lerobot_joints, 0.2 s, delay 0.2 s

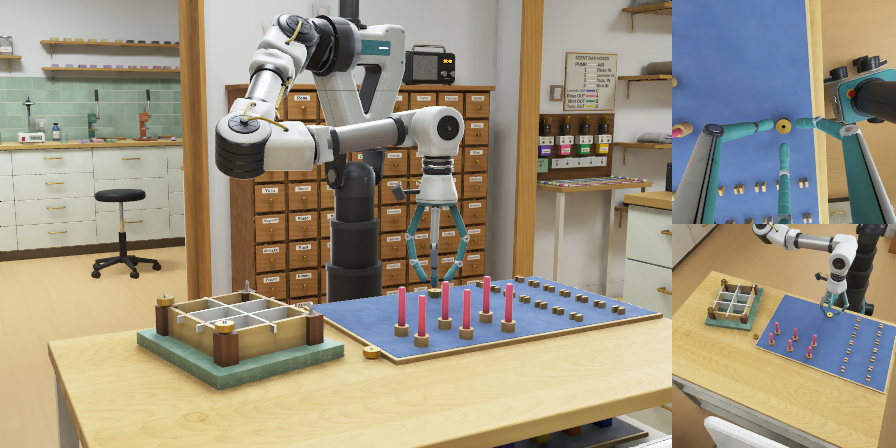R joints 47 44 -71 129 57 -98 -56, 418 -126 809, 0 0 -100, -68 73 0, 38, tips 0 -25 199, 22 12 200, -22 13 199. Torso joints 384. Base. Camera 1464 -1134 1145, -80 58 -16, 59 81 0
{"j1.pos": 46.7, "j2.pos": 43.9, "j3.pos": -71.4, "j4.pos": 128.8, "j5.pos": 56.7, "j6.pos": -97.9, "j7.pos": -55.7, "grip.pos": 22, "thumb_x.pos": 0.0, "thumb_y.pos": -25.3, "thumb_z.pos": 199.5, "index_x.pos": 22.4, "index_y.pos": 12.3, "index_z.pos": 199.6, "middle_x.pos": -21.7, "middle_y.pos": 13.2, "middle_z.pos": 199.4, "t1.pos": 384.2, "forward.pos": 0.0, "left.pos": 0.0, "turn_left.pos": 0.0}

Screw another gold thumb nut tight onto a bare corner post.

{"j1.pos": 46.3, "j2.pos": 44.1, "j3.pos": -71.5, "j4.pos": 128.7, "j5.pos": 56.1, "j6.pos": -97.4, "j7.pos": -55.8, "grip.pos": 22, "thumb_x.pos": 0.0, "thumb_y.pos": -25.9, "thumb_z.pos": 199.0, "index_x.pos": 22.2, "index_y.pos": 12.3, "index_z.pos": 199.7, "middle_x.pos": -22.0, "middle_y.pos": 13.2, "middle_z.pos": 199.4, "t1.pos": 384.2, "forward.pos": -0.1, "left.pos": 0.0, "turn_left.pos": 0.0}
